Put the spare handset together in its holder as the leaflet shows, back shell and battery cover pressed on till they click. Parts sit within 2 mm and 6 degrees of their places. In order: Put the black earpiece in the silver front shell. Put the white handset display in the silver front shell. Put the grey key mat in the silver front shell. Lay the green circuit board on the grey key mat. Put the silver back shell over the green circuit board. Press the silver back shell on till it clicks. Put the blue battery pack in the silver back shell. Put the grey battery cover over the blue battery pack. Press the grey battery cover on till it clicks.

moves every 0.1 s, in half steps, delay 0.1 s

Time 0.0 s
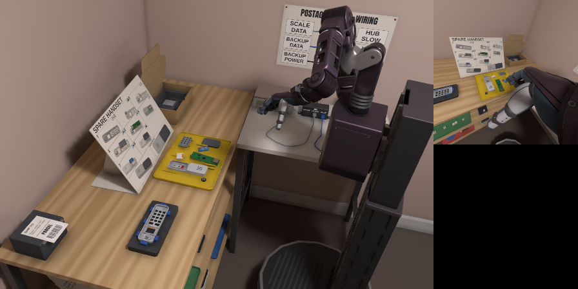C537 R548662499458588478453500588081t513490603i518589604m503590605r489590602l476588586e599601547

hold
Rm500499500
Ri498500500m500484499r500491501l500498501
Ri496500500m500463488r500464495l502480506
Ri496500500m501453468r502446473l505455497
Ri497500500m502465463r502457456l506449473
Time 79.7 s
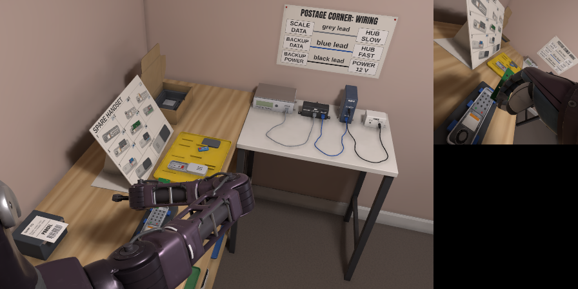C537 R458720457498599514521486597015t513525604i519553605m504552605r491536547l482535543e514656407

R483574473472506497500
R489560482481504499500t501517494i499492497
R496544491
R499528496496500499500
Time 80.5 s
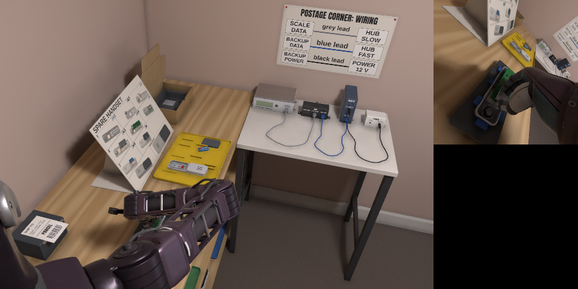C537 R456735453500600499524501597015t513525604i519553605m504552605r491536547l482535543e508662409

hold
hold
R500498500
Rt500517495m500489495
hold
R500498498
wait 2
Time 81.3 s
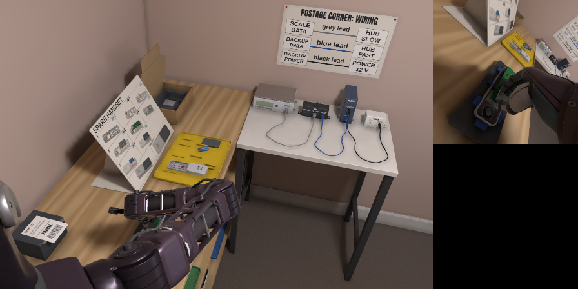C537 R456735453500600499524501597015t512524604i519552604m505552605r491536547l482535543e508662409

hold
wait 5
R498508499502500500500e495498503
R496518501502498500500
R496522501
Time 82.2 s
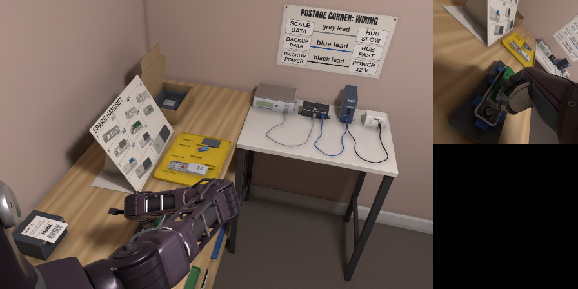C537 R456737454500600500523500597015t512524604i519552604m505552605r491536547l482535543e507662409

R500520498
R500514498
R500510498
hold
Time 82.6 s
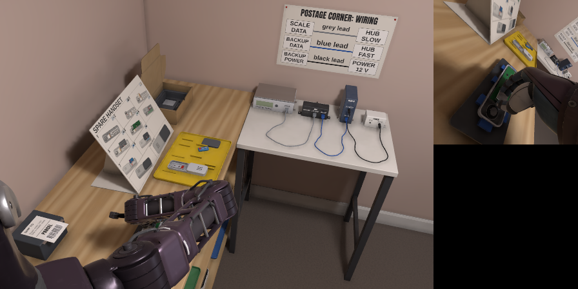C537 R456740454500600500523500597015t512524604i519552604m505552605r491536547l482535543e506663409

hold
Rt500519494i500493498
hold
hold
Rt500509497i499497499m500495497
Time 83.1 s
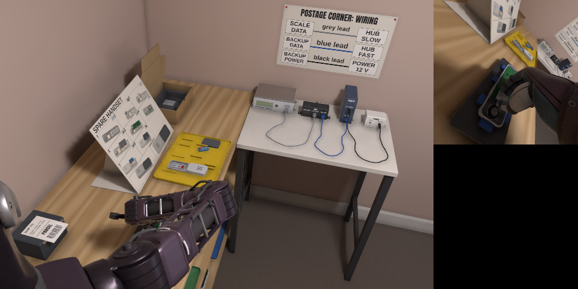C537 R456740454500600500523500597015t512524604i520552604m505552605r491536547l482535543e506663409

Rt501500500i499500500m500499500
Rt500498500i500502500m500502500
Rt500496500i500504500m500504500
Ri500504500m500504500
Rt500497500
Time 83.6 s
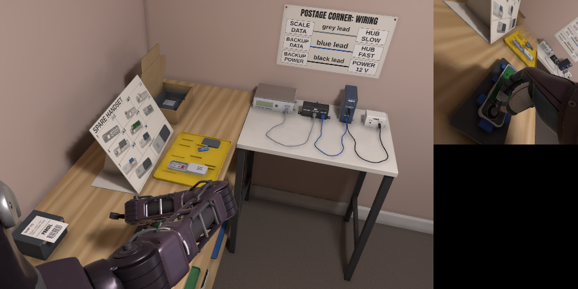C537 R456740454500600500523500597022t512521604i519555604m505556605r491536547l482535543e506663409

Ri500503500
hold
R498498499t500497500
R498492499
R500482498i500498500
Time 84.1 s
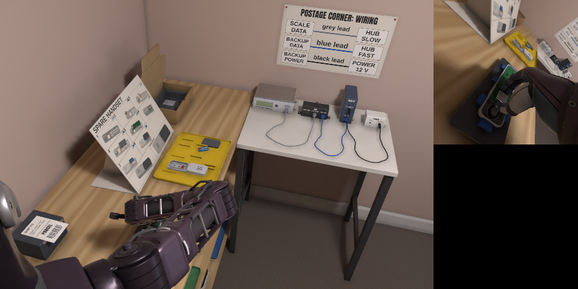C537 R456739454500600500523500597026t512519604i519558604m505557605r491536547l482535543e506663409

R500470498
R500460498t500500501i500499500m500502500r500500502l500498502
R498456499t500501500i501501500r500498505l500498504
R500460498i501502501r500499503l500499504
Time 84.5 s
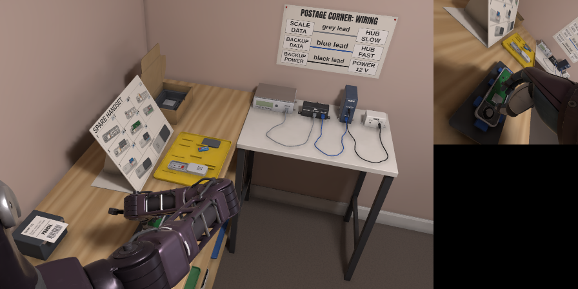C537 R456732454500600500523500597026t512519605i520557604m505558605r491535551l482533546e509660409

R500470498r500498503
R500482498r500498503
Ri500501500l501500501
Rr500500502l501500501
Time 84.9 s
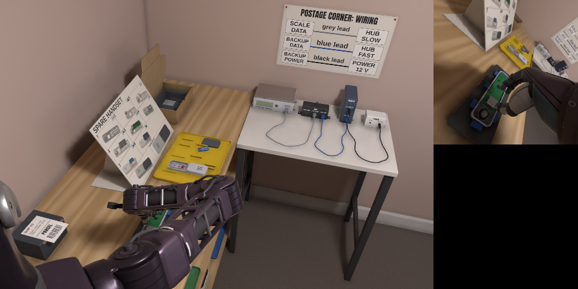C537 R456729454500600500523500597027t512519604i520559605m505559605r492533554l482533548e510659409

Rl500500501
Rr500501501l500500501
Rl500500501
Rr500500501l500500501
hold
Rl501500501
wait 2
R498484500502496501500t500488500i500512500m500513500
R496472501504490501500t500485500i500515500m500516500
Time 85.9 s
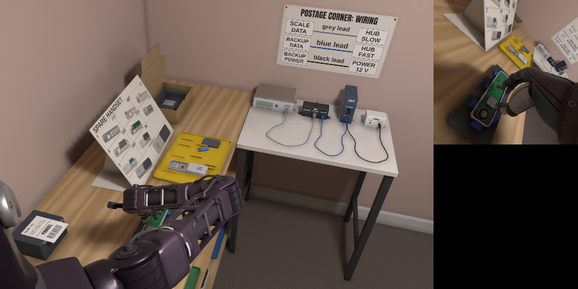C537 R456729454500600500523500597028t512519604i520560605m505559605r492533556l482533550e510658409

R497462503506478500500m500513500
R495462503508470500500
R493462506509464502500
R493466506511464501500
